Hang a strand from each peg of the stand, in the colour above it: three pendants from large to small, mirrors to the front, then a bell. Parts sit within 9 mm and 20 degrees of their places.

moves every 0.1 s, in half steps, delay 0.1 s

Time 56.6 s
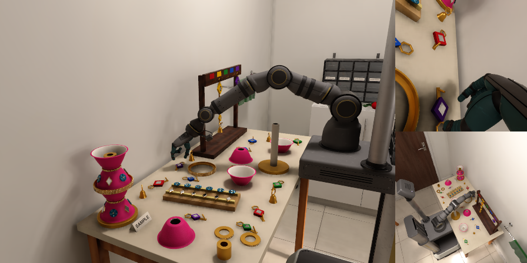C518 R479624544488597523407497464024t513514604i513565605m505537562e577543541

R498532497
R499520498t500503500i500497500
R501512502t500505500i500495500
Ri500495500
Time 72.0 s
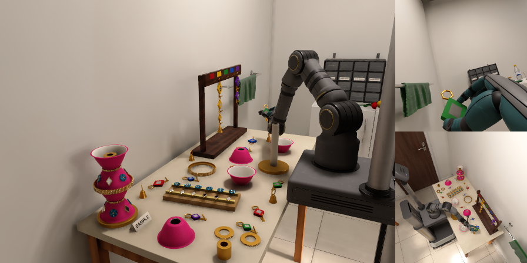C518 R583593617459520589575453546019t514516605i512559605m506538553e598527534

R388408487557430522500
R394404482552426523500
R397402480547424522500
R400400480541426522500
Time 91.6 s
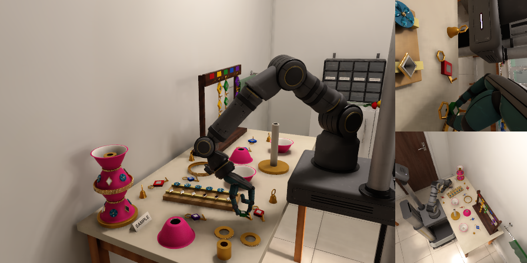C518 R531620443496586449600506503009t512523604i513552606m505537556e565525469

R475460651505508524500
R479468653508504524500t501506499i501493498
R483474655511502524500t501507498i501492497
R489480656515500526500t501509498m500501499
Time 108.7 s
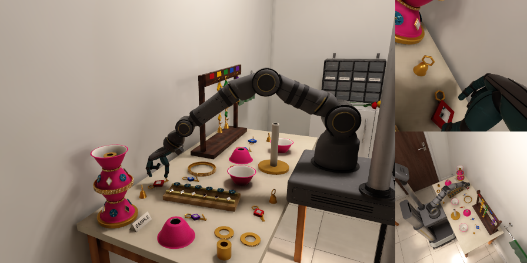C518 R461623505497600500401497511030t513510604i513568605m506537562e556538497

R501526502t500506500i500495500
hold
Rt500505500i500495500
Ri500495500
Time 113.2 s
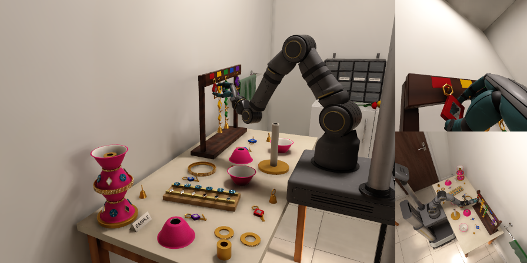C518 R520557579412498547537434565019t511516605i513559605m506538552e585514512

R495508504
hold
hold
hold
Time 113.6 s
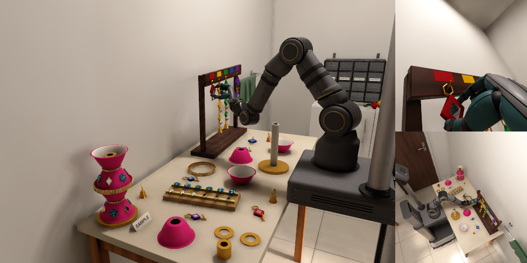C518 R519559579412498547537434565020t512516605i513559605m506538552e584515513

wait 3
R500500500
hold
hold
Rt501506499i500495499
R498502501t500501500i500499500
Rt500499500i500501500
R500500500t500498500i501501500
R507490492t500498500i500502500
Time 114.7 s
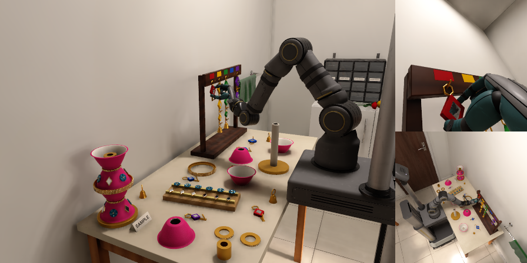C518 R518559579412498547537434566022t512515605i513561605m506538552e584515513

R517480482498502501500t500497500i500503500
R524470469497508502500t501495500i500506500m500499504
R530464457494514505500t501499500i500503500m500498506
R528470431487524510500t501501500m500499507
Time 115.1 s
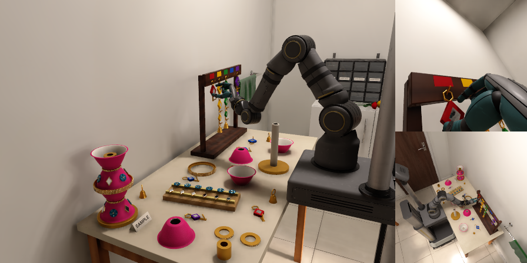C518 R521556577413498549538435566026t512512605i513564605m506538553e586513510

R525484404480532513500t500503500m500500505
R519508376472536513500m500500504
R512530359468536511500
R508552354462532506500
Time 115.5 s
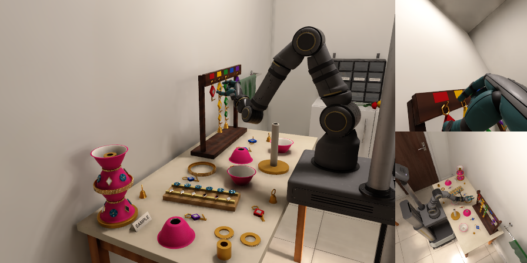C518 R526554559424499565555447564025t513513605i513565605m506536561e590506498

R507562355458528501500
R509570358454524495500
R511574362450520490500
R512578366448514484500
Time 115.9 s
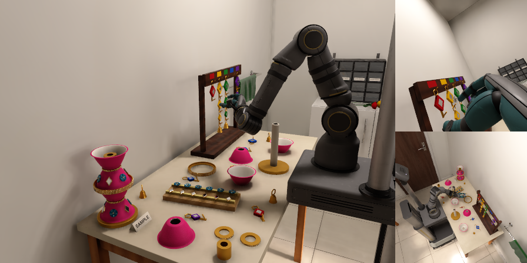C518 R528563537434513574566462565024t513514605i513565605m506536562e588507493

R515582369448510477500
R519582371447508472500e476512488
R523582373447506470500
R524582375448504467500
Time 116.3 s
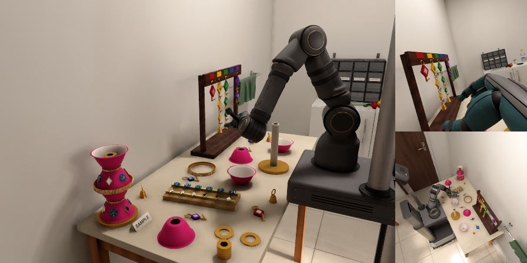C518 R531580510444547569567476570024t513514605i513565605m506536562e583509489

R524582375448502464500
R525582374447502460500
R528580374446502458500
R529580376448502457500
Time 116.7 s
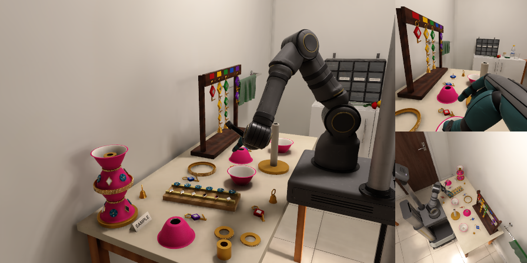C518 R536593491456572553564483575024t513514605i513565605m506536562e578511487

R531580377446502455500
R530580380446502455500
R529578386445502454500
R524572405452504459500
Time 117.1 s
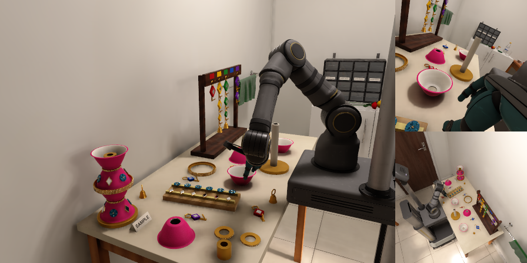C518 R543610465483596524561491579024t513514605i513565605m506536562e566522486

R517564430459504466500
R510542460474502479500
hold
hold
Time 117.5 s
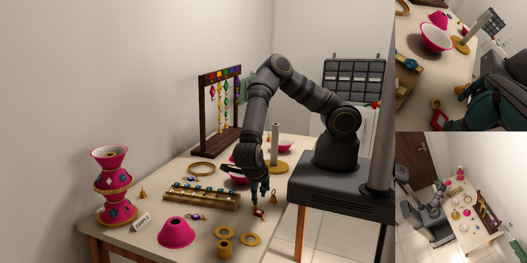C518 R546620453501600504561496579024t513514605i513565605m506536562e560529487

hold
R500500503
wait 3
R500500503
hold
hold
R500524503500502500500
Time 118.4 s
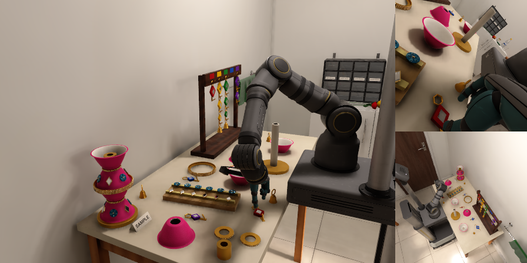C518 R546620453502600502561497579024t513514605i513565605m506536562e560530487

R498546504500504500500
R497554502
R500542503t500503500i500497500
R501524502t500505500i500495500
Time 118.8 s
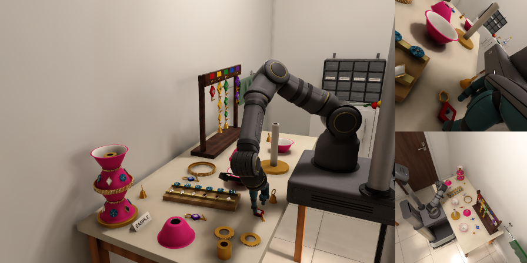C518 R546627453502600503563497578024t513514605i513565605m506536562e557533486

R501512502t500505500i500495500
Rt500505500i500495500
Rt500505500i500495500
Rt500505500i500495500
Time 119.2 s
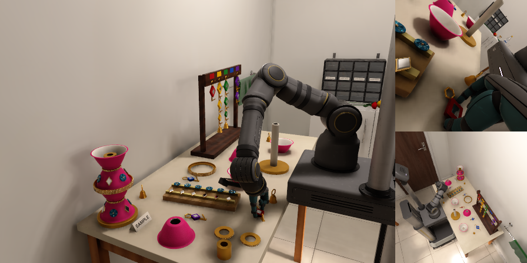C518 R546630453502600502563497578018t513517605i513560605m506536562e556535485

Rt500506500i500495500
Rt500504500i500497500
Rt500506499i500496499
Rt501510498i501492498m500500498
R502500503t501514497i501490497m500500497
R502488503504500502500
